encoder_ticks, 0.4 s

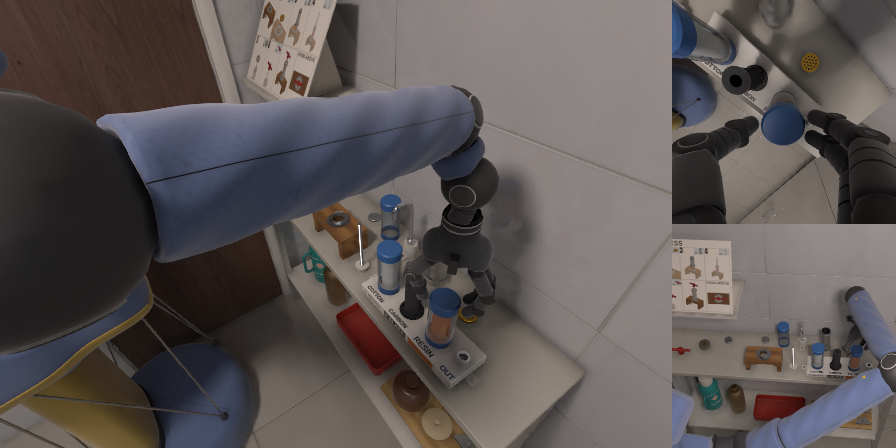R joints -14 122 3 100 -71 28 171, 608 -720 171, 0 0 -100, 48 -88 0, 62, tips 0 -45 176, 15 40 178, -15 40 178. Torso joints 545. Base. Camera 227 -919 716, 45 62 -65, 76 -65 -9
1885,3435,2078,3181,1242,2364,3991,62,0,-45,176,15,40,178,-15,40,178,545,0,0,2048

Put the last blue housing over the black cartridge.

1913,3463,2076,3205,1249,2374,3850,70,0,-47,176,15,45,178,-15,45,178,545,0,0,2048
